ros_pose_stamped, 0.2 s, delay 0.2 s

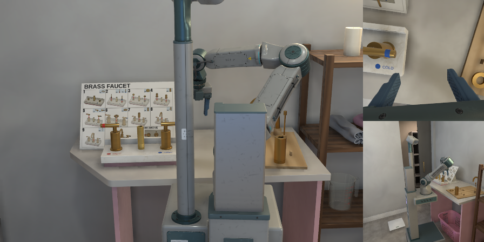R 431 149 203, 21 7 -98, 31 -95 0, 75. Base. Camera -1300 51 706, 95 8 -29, 8 -100 -2
pose: {position: {x: 0.4313, y: 0.1488, z: 0.2034}, orientation: {x: -0.981, y: -0.157, z: -0.110, w: 0.019}}
gripper: {position: 0.0753}
base: {forward: 0.0000, left: 0.0000, turn_left: 0.000}

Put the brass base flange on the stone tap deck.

pose: {position: {x: 0.4144, y: 0.0493, z: 0.1863}, orientation: {x: -0.951, y: -0.246, z: -0.182, w: 0.044}}
